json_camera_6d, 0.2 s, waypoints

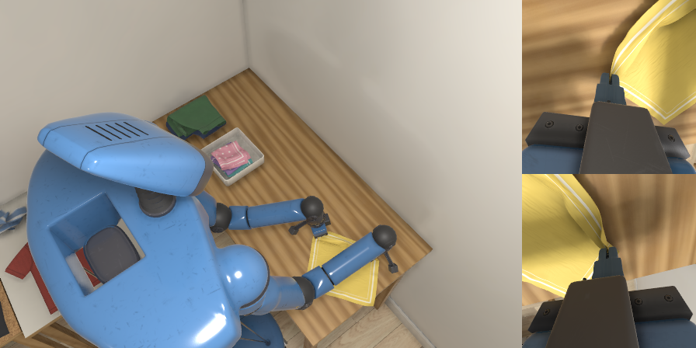R 405 286 1577, 9 40 91, 82 -55 16, 2. L 219 217 1632, 23 48 85, 23 82 -52, 2. Base. Camera 2378, -5 -52 -85
{"right": {"position": [0.405, 0.286, 1.577], "rotation": [-0.562, -0.735, 0.380, 0.823, -0.545, 0.161], "gripper": 0.002}, "left": {"position": [0.219, 0.217, 1.632], "rotation": [0.946, -0.314, -0.078, 0.230, 0.821, -0.522], "gripper": 0.002}, "base": [0.000, 0.000, 0.000]}

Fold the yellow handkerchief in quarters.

{"right": {"position": [0.397, 0.291, 1.553], "rotation": [-0.588, -0.731, 0.347, 0.800, -0.589, 0.115], "gripper": 0.004}, "left": {"position": [0.215, 0.216, 1.611], "rotation": [0.951, -0.256, -0.176, 0.138, 0.855, -0.499], "gripper": 0.006}, "base": [0.000, 0.000, 0.000]}
